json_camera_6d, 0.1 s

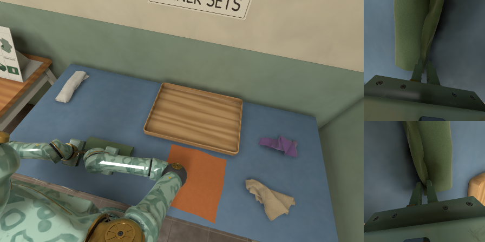R -301 187 866, 4 21 98, 24 -95 19, 13. L -459 156 882, 4 21 98, -23 95 -20, 12. Base. Camera 874, 5 -53 -85
{"right": {"position": [-0.301, 0.187, 0.866], "rotation": [-0.969, -0.230, 0.090, 0.243, -0.951, 0.191], "gripper": 0.013}, "left": {"position": [-0.459, 0.156, 0.882], "rotation": [0.972, 0.217, -0.090, -0.231, 0.953, -0.196], "gripper": 0.012}, "base": [0.000, 0.000, 0.000]}

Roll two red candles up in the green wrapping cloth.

{"right": {"position": [-0.302, 0.191, 0.864], "rotation": [-0.969, -0.230, 0.090, 0.243, -0.951, 0.190], "gripper": 0.012}, "left": {"position": [-0.460, 0.160, 0.880], "rotation": [0.972, 0.217, -0.089, -0.231, 0.953, -0.194], "gripper": 0.012}, "base": [0.000, 0.000, 0.000]}
